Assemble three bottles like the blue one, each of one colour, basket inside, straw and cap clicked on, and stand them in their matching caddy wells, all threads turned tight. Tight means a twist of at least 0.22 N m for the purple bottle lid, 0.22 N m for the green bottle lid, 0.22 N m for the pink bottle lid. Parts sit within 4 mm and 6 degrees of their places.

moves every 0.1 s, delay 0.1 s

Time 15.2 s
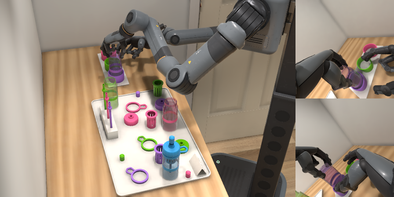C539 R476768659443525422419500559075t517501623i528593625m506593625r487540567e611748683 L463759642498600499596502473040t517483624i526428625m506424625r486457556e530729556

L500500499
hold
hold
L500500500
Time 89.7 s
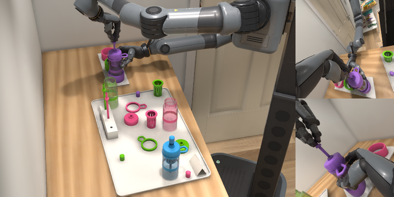C539 R465772644442526423420500560050t517513624i527580624m506580625r486543557e599746669 L463738639506600499433504426000t517462624i524447626m506448625r487459560e505677566

Ri500485498m499486497 L500521501
Ri500485498m499486497 L499514500
Ri500485498m499486497 L500510500
Ri500485498m499486497 L500508500
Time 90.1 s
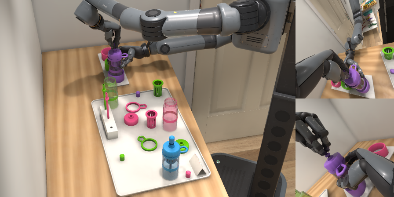C539 R465772644442526423420500560050t517513624i527580625m506580625r486543557e599746668 L463746640507600500433505426000t517462624i524447626m506448625r487459560e505681568

Ri500485498m499486497 L500508501
Rt503530494i500485498m499486497 L500510500t500494498
Ri500485498m499486497 L500512500
Ri500485498m499486497 L500514500
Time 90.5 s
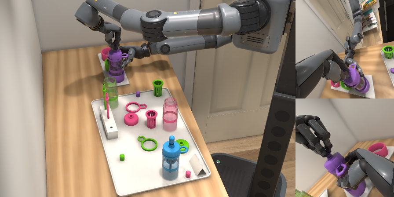C539 R465772644442526423420500560050t517514624i527581625m506580625r486543557e599746669 L463747640506600501433505426000t517461624i524448625m506449624r487459560e505682569

Ri500485498m499485497
Ri500484498m499485497
Ri500484498m499485497
Ri500484498m499485497
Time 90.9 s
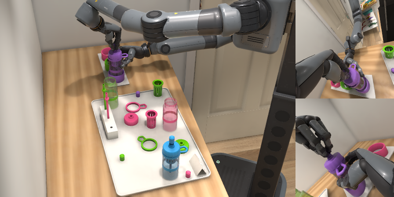C539 R465772644442526423420499560050t517514624i527581625m506581625r486543557e599746669 L463748640506600501433505426000t517462624i524449625m506450623r487459560e505683569

Ri500484498m499485497
Ri500484498m499485497 L499514499
Ri500484498m499485497 L499516499
Ri500484498m499485497 L499517499
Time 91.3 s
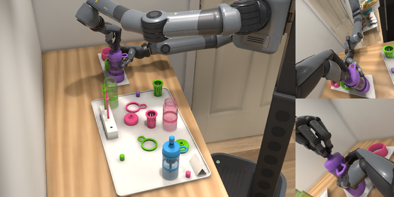C539 R465772644442526423420499560050t517514624i527581625m506581625r486543557e599746669 L463748640506600501433505426000t517462624i524449625m506450622r487459560e505683569

Ri500484498m499484497 L499518498
Rt503528494i500483498m499484496 L498519498
Ri500483498m499484496
Ri500483497m499484496
Ri500483497m499484496
Ri500483497m499484496 L498518498
Ri500483498m499484496 L498516498
Ri500483498m499484496 L498513498
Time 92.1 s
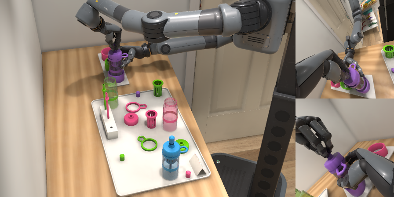C539 R465772644442526423420499560050t517514624i527582625m506581625r486543557e599746669 L463748640506600501433505426000t517462624i524450625m506451622r487459560e505683570

Ri500483498m499484496 L498511498t500493498m500500502
Ri500484498m499484497 L498509499
Ri500484498m499484497 L499506499
Ri500484498m499484497 L499504499r500500501
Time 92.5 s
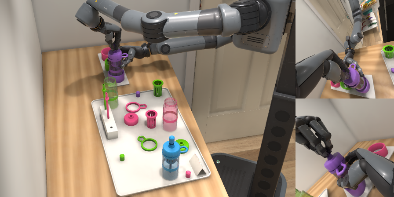C539 R465772644442526423420499560050t517514624i527581625m506581625r486543557e599746669 L463748640506600501433505426000t517462624i524449625m506450623r487459560e505683569

Ri500484498m499485497 L499502499
Ri500484498m499485497 L499500499
Rt503529494i500484498m499485497 L500498499
Ri500484498m499485497 L500496500
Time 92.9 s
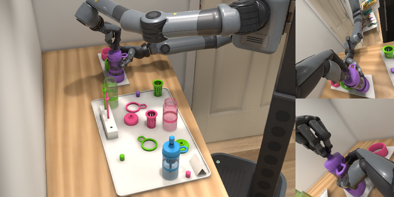C539 R465772644442526423420500560050t517514624i527581625m506581625r486543557e599746669 L463747640507600500433505426000t517462624i524449625m506450624r487459561e505683569

Ri500484498m499485497 L500496500
Ri500484497m499485496
Ri500484497m499485496
Ri500484498m499485497
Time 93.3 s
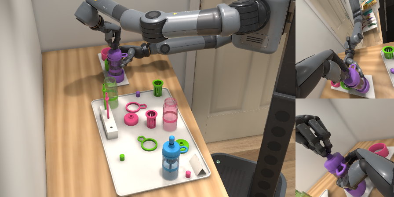C539 R465771644442525423420499560050t518514624i527581625m506580625r486543557e599746668 L463747640507600500433505426000t517462624i524448625m506449624r487459561e505683569

Ri500485498m499486497 Lt500494498m500501499
Lt500498499i500499499m500497499r500500501
Ri500485498m499486497 Lt500505500i501491500m500490500r500501504
Ri500485498m499486497 Lt500510500i501488500m500486500r500501505
Ri500485498m499486497 Lt500511500i501485501m500487501
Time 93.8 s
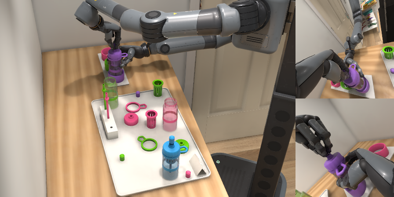C539 R465771644442525423420499560050t518513624i527581625m506580625r486543557e599746669 L463747640507600500433505426000t517462623i524446625m506446624r487459562e505682569

Ri500485498m499486497 Li501491500
Ri500485498m499486497 Li500497499m500497500r500500501
Ri500485498m499486497
Ri500485498m499486497 L500499500m500501500
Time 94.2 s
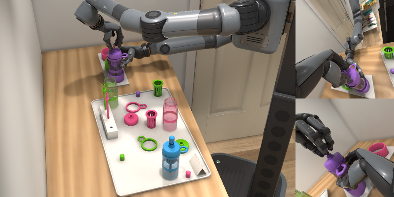C539 R465772644442526423420499560050t518514624i527581625m506580625r486543557e599746669 L463746640507600500433505426022t517472623i525433625m506433624r487460566e505682568

Ri500485498m499486497 L502492498500502500500
Ri500485498m499486497 L505485494500505501500e499490491
Ri500485498m499486497 L511488486500511501500e500489486
Ri500485498m499486497 L519496478500517501500m500499500
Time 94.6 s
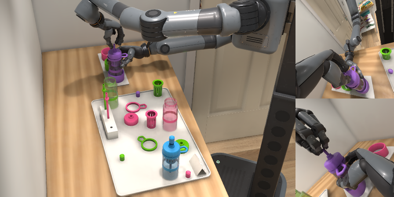C539 R465772644442525422420500560050t518514624i527581625m506580625r486543557e599746669 L464742638506600500429504430022t517473623i525434624m506434625r487460566e505680567

Ri500485498m499486497 L525510470500523501500
Rt502529494i500485498m499486497 L528521466500527502500
Ri500485498m499486497 L528530466500528502500
Ri500485498m499486497 L526535468500526502500e504509483
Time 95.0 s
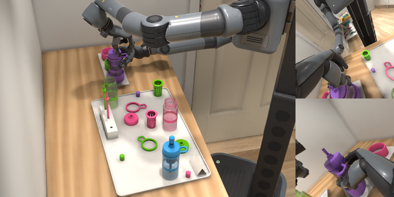C539 R465772644442526423420499560050t518514624i527581625m506580625r486543557e599746669 L475748625502600499409501458023t517473623i525434624m506433625r487460566e506680557

Ri500485498m499486497 L524539471501523501500e504510486
Ri500485498m499486497 L522541474501521501500e504512489
Ri500485498m499486497 L518543479500517501500e504516494
Ri500485498m499486497 L513540484500513500500e503516499
